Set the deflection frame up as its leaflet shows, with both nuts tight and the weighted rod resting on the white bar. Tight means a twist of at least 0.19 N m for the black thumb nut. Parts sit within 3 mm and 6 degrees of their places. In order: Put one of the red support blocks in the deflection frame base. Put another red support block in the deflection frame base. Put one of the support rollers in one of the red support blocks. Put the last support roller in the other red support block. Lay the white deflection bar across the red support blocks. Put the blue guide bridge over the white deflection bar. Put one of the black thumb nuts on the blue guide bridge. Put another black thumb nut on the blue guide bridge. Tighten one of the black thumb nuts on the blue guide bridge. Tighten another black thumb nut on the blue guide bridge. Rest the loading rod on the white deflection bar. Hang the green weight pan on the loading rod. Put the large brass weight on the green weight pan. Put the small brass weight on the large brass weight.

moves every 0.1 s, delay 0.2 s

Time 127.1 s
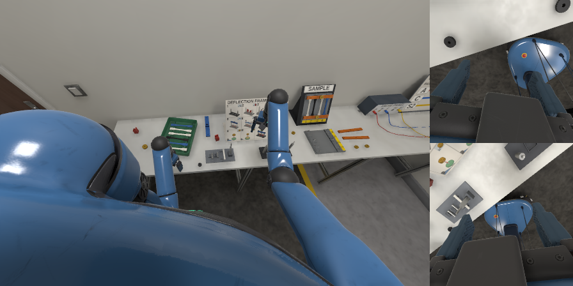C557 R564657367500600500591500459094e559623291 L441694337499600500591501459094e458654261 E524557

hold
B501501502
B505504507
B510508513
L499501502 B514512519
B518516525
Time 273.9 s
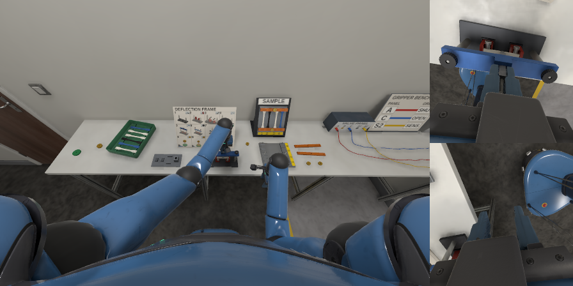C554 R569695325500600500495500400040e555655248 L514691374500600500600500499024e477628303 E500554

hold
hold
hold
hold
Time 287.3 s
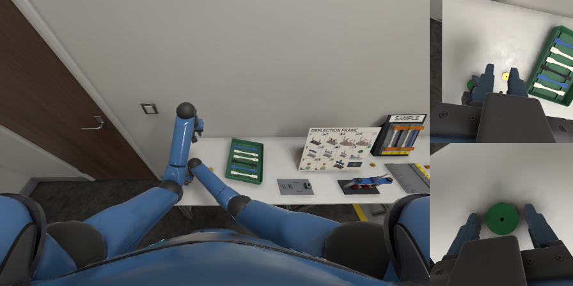C554 R458724342470595508526500596054e525643280 L477655379507595530600494498024e458640294 E500554

R500500500500500500490
R500500500500500500490
R500499500500500500490
R500496500
R500491500
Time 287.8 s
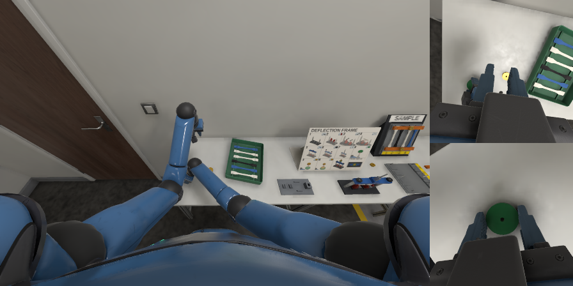C554 R458723342470595508526500596050e525643280 L477655379507595530600494498024e458640294 E500554

R500489499
R500488499
hold
R500498500
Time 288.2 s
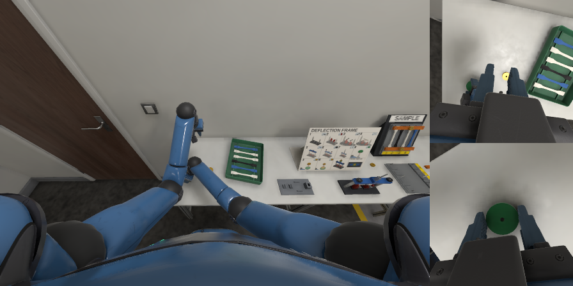C554 R458719342470595508526500596050e526644279 L477655379507595530600494498024e458640295 E500554

hold
hold
R502489500
R504476499500501500500
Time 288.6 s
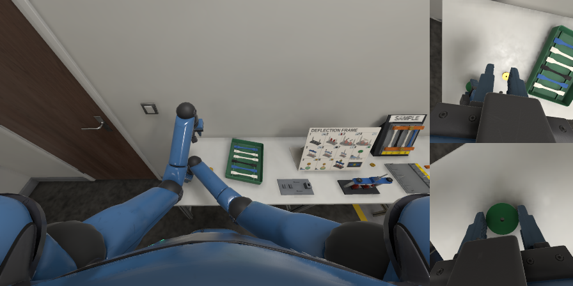C554 R458719342470595508526500596050e526644279 L477655379507595530600494498024e458640294 E500554

R511468498499503499500
R520464497498505499500
R531466495497507498500
R541472493496509497500 L501501499500500500532
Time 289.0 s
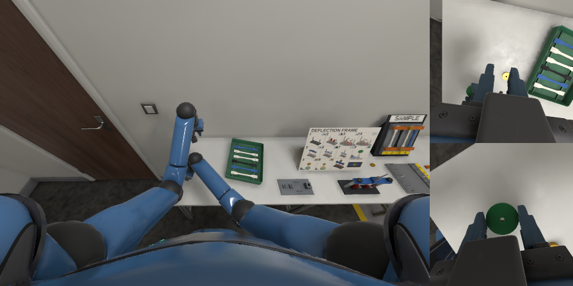C554 R465703341471595508532501595050e531647275 L477655379507595530600494498024e458640295 E500554

R548480493495511497500 L503510496499500500500
R551487493495512497500 L507520492497500501500
R552493492495513496500 L510531487495500501500
R553497491496513496500 L512538484493499501500
